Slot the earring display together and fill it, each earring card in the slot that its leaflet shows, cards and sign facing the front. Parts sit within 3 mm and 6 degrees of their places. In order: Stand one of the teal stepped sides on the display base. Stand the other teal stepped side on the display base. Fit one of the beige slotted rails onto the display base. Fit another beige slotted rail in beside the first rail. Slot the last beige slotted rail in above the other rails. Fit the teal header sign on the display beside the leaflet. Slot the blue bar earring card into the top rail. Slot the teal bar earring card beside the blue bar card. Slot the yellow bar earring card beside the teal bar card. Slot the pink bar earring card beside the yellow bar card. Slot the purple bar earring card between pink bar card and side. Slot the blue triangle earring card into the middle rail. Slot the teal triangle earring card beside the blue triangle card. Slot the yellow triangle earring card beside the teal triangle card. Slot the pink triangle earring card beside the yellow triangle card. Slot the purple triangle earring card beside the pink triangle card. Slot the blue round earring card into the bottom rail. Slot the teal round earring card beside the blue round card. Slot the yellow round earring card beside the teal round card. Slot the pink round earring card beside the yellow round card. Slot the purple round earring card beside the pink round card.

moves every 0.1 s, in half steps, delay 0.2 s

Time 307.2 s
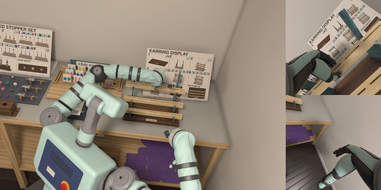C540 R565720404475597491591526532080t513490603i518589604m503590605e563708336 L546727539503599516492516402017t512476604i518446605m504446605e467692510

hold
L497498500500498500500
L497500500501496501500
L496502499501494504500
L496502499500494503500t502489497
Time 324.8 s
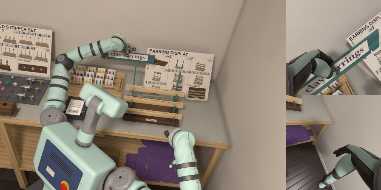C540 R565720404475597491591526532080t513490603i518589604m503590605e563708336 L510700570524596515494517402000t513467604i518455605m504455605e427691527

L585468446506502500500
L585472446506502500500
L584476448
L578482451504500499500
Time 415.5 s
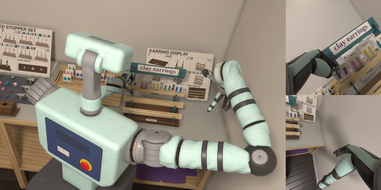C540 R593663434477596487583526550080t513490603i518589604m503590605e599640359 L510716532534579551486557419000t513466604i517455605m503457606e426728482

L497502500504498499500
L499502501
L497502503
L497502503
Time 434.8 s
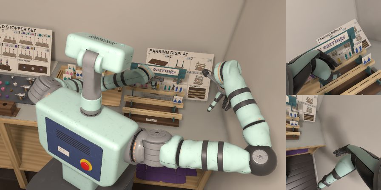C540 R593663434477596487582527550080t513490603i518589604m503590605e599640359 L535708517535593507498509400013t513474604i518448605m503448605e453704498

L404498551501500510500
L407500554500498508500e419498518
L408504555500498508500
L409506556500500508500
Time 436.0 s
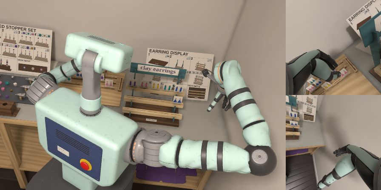C540 R593663434477596487583526550080t513490603i518589604m503590605e599640359 L475713554518598508496509400013t513474604i518448605m503448605e404703500

L419518561501500507500
L419520561501500507500
L421520562503500508500
L421522562503498508500
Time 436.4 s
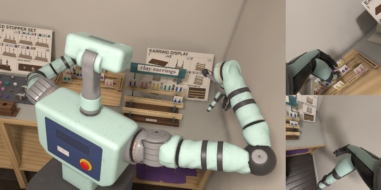C540 R593663434477596487583526550080t513490603i518589604m503590605e599640359 L457717568513599508496509401013t513474604i518448605m503448605e395700498

L422524563501498507500
L424528562501500507500
L425532561501500507500
L425534561504500507500
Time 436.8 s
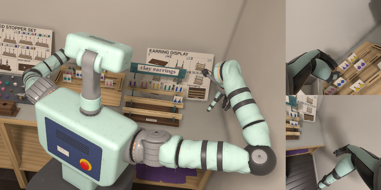C540 R593663434477596487583526550080t513490603i518589604m503590605e599640359 L440724583507599509495509401013t513474604i518448605m503448605e392698497

L426536559504500507500
L429542556501498507500
L433550555
L439556549501500504500
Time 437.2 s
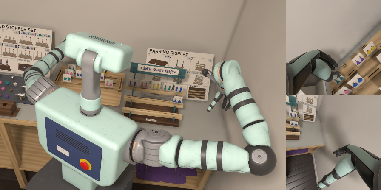C540 R593663434477596487583526550080t513490603i518589604m503590605e599640359 L423733596503600509495510401013t513474604i518448605m503448605e395696500

L453550535503500503500
L472540520
L487522507
hold
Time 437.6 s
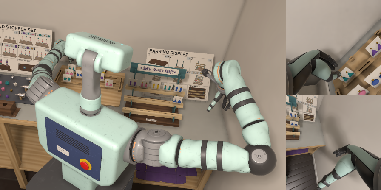C540 R593663434477596487583526550080t513490603i518589604m503590605e599640359 L412744605501600510495510401013t513474604i518448605m503448605e404694505

hold
hold
L503498497
hold
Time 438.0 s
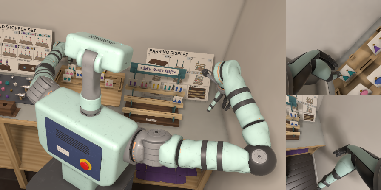C540 R593663434477596487583526550080t513490603i518589604m503590605e599640359 L411745605501599510495510401013t513474604i518448605m503448605e405694505

L503504497
L506516500
L506524500
L501526496
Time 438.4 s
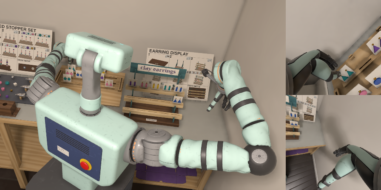C540 R593663434477596487583526550080t513490603i518589604m503590605e599640359 L412747606501599510495510401013t513474604i518448605m503448605e407694506

L501518493
L500506494
hold
hold
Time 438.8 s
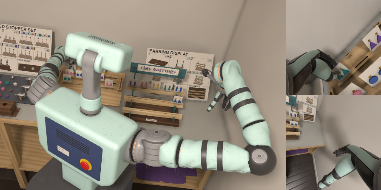C540 R593663434477596487583526550080t513490603i518589604m503590605e599640359 L413752605501599510495510401013t513474604i518448605m503448605e410694506

hold
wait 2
L503494494
hold
hold
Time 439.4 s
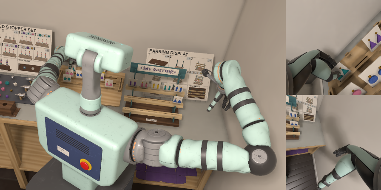C540 R593663434477596487583526550080t513490603i518589604m503590605e599640359 L413752605501599510495510401013t513474604i518448605m503448605e409695506

hold
Lt500496501i500503501m500505500
hold
Lt500495500i500505500m500505500
Lt500494500i500507500m500506500
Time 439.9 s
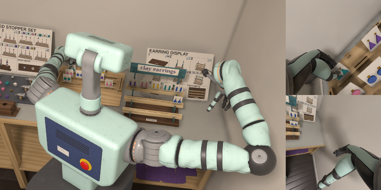C540 R593663434477596487583526550080t513490603i518589604m503590605e599640359 L413752605501599510495510401008t513471605i518450606m503451606e409695506

Lt500494500i500506500m500505500
Lt500495500i500506500m500505500
L499492496t500496498i500503498m500501499
L499482496t501492496i499505497m500502497
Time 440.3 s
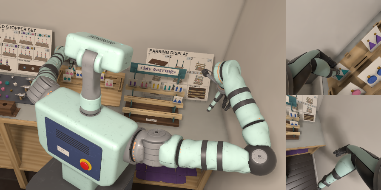C540 R593663434477596487583526550080t513490603i518589604m503590605e599640359 L413752605501599510495510401000t513467606i518455606m503456606e409695506

L500470497t501488494i499505497m500503497
L500460497t502487495i499504498
L500456497i500503498m500502499
L500460497t502488496i500503498
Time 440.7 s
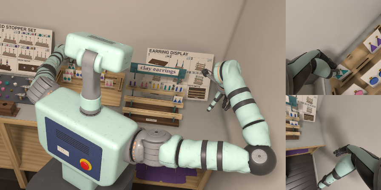C540 R593663434477596487583526550080t513490603i518589604m503590605e599640359 L413746605501599510495510401000t512467604i517458605m503456604e405695505

L500470497i500503498
hold
L500494497
L500496497
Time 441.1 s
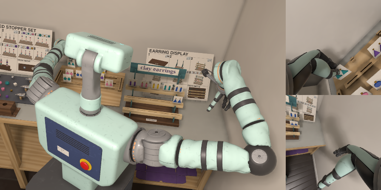C540 R593663434477596487583526550080t513490603i518589604m503590605e599640359 L413741605501599510495510401000t512467604i517459605m503456604e403693505

hold
L500488489
L504470473
L509450455501500499500
L513432436503500497500
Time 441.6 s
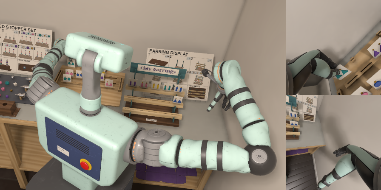C540 R593663434477596486583527550080t513490603i518589604m503590605e599640359 L413738603501599510495510401000t512467604i517459605m503456604e398695502

L520424424504500496500
L528426421504500496500
L536430422504500496500e446478469
L543434424504500496500
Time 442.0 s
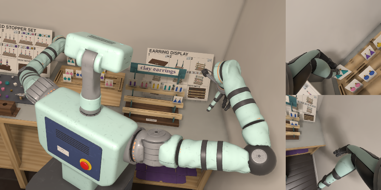C540 R593663434477596487583526550080t513490603i518589604m503590605e599640359 L417725590502599514496514401000t512467604i517459605m503456605e383694493

L550438422504500496500
L555442422504500496500
L561446425506500494500
L568454427506500494500
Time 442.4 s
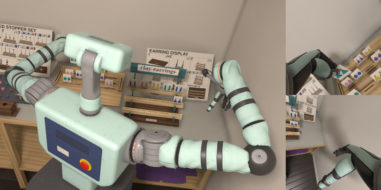C540 R593663434477596486583527550080t513490603i518589604m503590605e599640359 L427711573505598519496519402000t512467604i517459605m503456605e375690488

L574460429504500496500
L579466432504500496500
L584470434506500494500
L586476437506500494500
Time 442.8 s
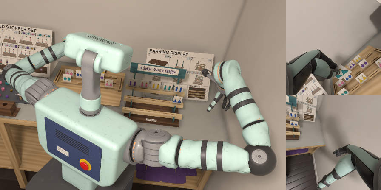C540 R593663434477596487583526550080t513490603i518589604m503590605e599640359 L443702558508597524498524403000t512467604i517459605m503456605e377688491

L591482441504498496500
L593488444504498496500
L593492446507500496500e592530538
L595498448507500496500
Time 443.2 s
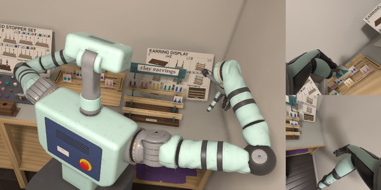C540 R593663434477596486583526550080t513490603i518589604m503590605e599640359 L462698545510595529500529404000t512467604i517459605m503456605e391691500

L595502451506500494500
L596504455506502494500
L598508456507502496500
L596514458507500496500i500502498
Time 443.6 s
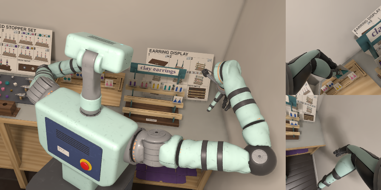C540 R593663434477596486583526550080t513490603i518589604m503590605e599640359 L484698535513593534501534406000t512467604i517459605m503456605e414698506

L595516462507498496500e599520489
L595518465507500496500e591506489
L596522466506500494500e585496489
L595526470506500494500t503487495i500502498m501502500e581490487
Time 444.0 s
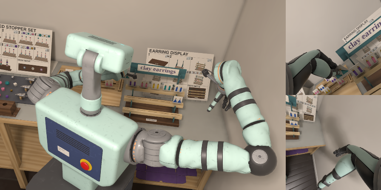C540 R593663434477596487583526550080t513490603i518589604m503590605e599640359 L506702527515591539502539408000t512467604i518458605m503456605e437703503

L595528473508500494500e578496479
L593532475507500493500
L593536478506500494500
L592540482506502494500
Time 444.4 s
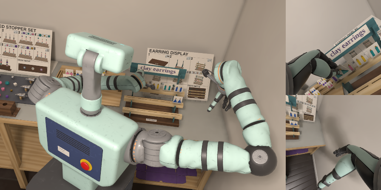C540 R593663434477596487583526550080t513490603i518589604m503590605e599640359 L529708520518588544504544410000t512467604i518458605m504455605e455703498

L589544487506502494500e571464475
L583546493e571462469
L572544499e562470466
L549538504e545480472
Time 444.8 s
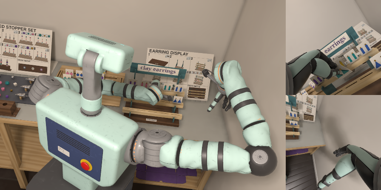C540 R593663434477596487583526550080t513490603i518589604m503590605e599640359 L550718517520586548506548412000t512467604i518458605m504455606e472696492

L525524506e527488482
L507508504e510494493
Le503498500
hold
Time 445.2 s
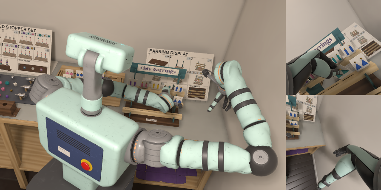C540 R593663434477596487583526550080t513490603i518589604m503590605e599640359 L561726517520585548506548412000t512467604i518458605m504455606e479693487

hold
hold
L497498500501500499500
L494498503i499502498m500503498
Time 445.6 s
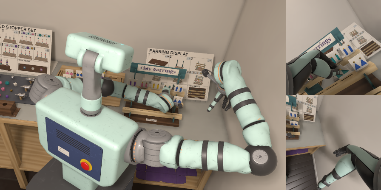C540 R593663434477596487583526550080t513490603i518589604m503590605e599640359 L560726518521586547506547412000t512467604i518458605m504455606e478693487

hold
hold
hold
hold
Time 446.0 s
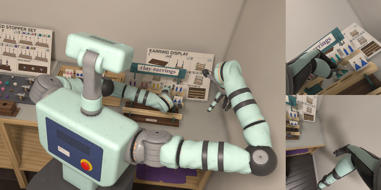C540 R593663434477596487583526550080t513490603i518589604m503590605e599640359 L560726518521585548506548412000t512467604i517458605m504456605e478693488

L496502499500496503500
L496508501501492504500
L496506501
L496504501501496501500
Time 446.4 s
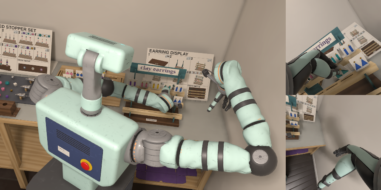C540 R593663434477596487583526550080t513490603i518589604m503590605e599640359 L560727518519585548507548413000t512467604i517458605m504456605e479694486

L496504501
L497502503
L497502503
L497500506497500500500
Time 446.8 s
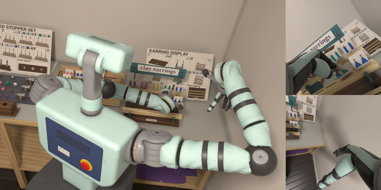C540 R593663434477596487583526550080t513490603i518589604m503590605e599640359 L560729519516585550509549413000t512467604i517458605m504456605e480694485

L497496511484500501500
L497490517470500501500
L496490521463500500500
L494492523462500501500
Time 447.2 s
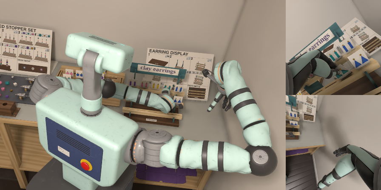C540 R593663434477596487583526550080t513490603i518589604m503590605e599640359 L560729521516589542509541409000t512467604i517458605m504456605e480692486

L494494523465500504500
L496496518469500506500
L501498510479500510500e524468490
L506502503490498516500e542460469
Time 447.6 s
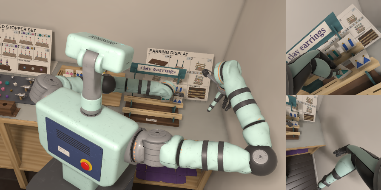C540 R593663434477596487583526550080t513490603i518589604m503590605e599640359 L559729525513598513508512401000t512467604i517458605m504456605e480688488

L510502501496490518500
L507500501499488513500
L499498499501492507500
hold
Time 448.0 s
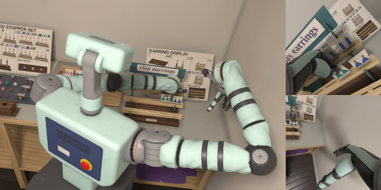C540 R593663434477596487583526550080t513490603i518589604m503590605e599640359 L561730526502600508512507401000t512467604i517458605m504455605e492679477

hold
hold
hold
hold
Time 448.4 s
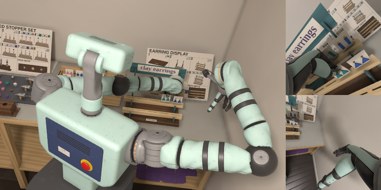C540 R593663434477596487583526550080t513490603i518589604m503590605e599640359 L561730526500600508514508401000t512467604i517458605m504455605e494677473

L496496496
Le501500499
hold
hold
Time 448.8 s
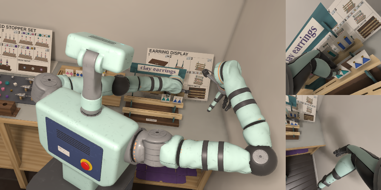C540 R593663434477596487583526550080t513490603i518589604m503590605e599640359 L562730526500600509514508401000t512467604i517458605m504455605e495677473

L493498499
L493498496
L493498496
hold
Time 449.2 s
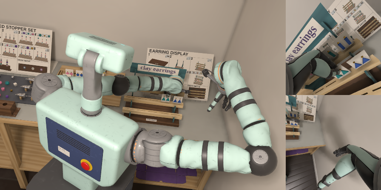C540 R593663434477596487583527550080t513490603i518589604m503590605e599640359 L562731526500600509514509401000t512467604i517458605m504455605e494677473

hold
hold
L494496497
Lt502491497i500501499m500503499
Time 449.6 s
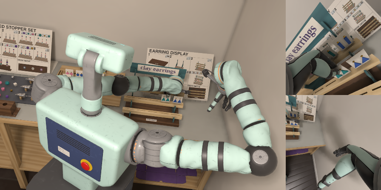C540 R593663434477596487583526550080t513490603i518589604m503590605e599640359 L561731526500600509514509401000t512467604i517458605m504455605e494677473

Lt501497499i500501500m500501500
Lt500501500i500499500m500499500
Lt500501500
Lt500501500i500498501m500498500
